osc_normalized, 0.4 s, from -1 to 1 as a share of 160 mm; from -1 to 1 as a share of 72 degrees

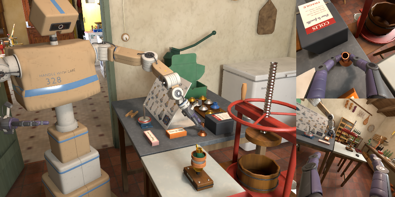R 357 -233 1062, 55 83 -9, 78 -47 41, 126, tips 0 -74 146, 0 74 147. L 598 500 867, 45 40 -80, 66 -75 0, 15, tips 0 16 147, 0 -15 147. Base. Camera 1316 -487 1492, -71 61 -36, 66 75 -3

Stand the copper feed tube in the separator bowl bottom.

[0.000, 0.000, 0.000, 0.000, 0.000, 0.000, -1.00, 0.000, 0.000, 0.000, 0.000, 0.000, 0.000, -0.016, -0.035, 0.057, 0.000, 0.001, -0.021, 0.99, 0.000, -0.097, -0.046, 0.000, 0.143, -0.077, 0.000, 0.000, 0.000]
